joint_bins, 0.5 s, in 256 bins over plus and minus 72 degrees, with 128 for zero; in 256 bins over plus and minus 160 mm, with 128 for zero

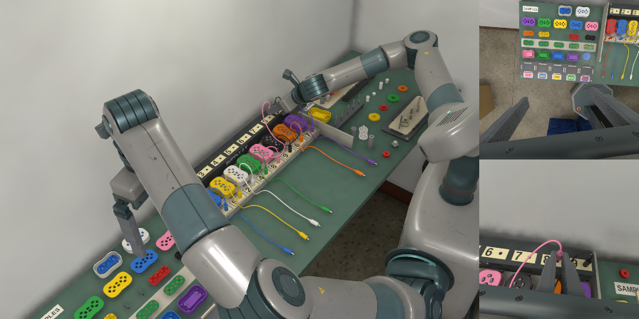R joints 99 66 -112 110 -136 56 -105, 713 -462 103, 69 -16 -71, -22 -98 0, 11. L joints 154 41 -127 78 -49 110 -152, 523 378 522, 0 0 -100, 0 -100 0, 128. Torso joints 615. Base. Camera 68 801 1264, 38 -60 -70, -88 -48 -7

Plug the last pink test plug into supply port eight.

124 127 128 126 124 126 131 1 128 128 128 128 128 128 128 255 128 128 128 128
